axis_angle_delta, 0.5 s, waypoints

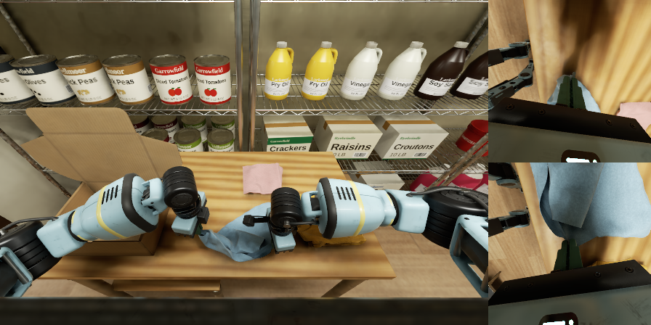R 351 -95 858, 3 0 -100, 99 16 3, 2. L 371 139 905, 3 -1 -100, 98 -18 3, 2. Base. Head 0 44. Camera 105 0 1439, 72 0 -69, 0 -100 0

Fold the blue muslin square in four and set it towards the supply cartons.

right position: 0.9 -0.9 7.2; rotation: 0.20 -0.86 -0.47 4.8; gripper: 0.4
left position: 0.5 0.2 4.5; rotation: -0.16 -0.99 -0.01 4.2; gripper: 0.3
head: 0.0 -0.1
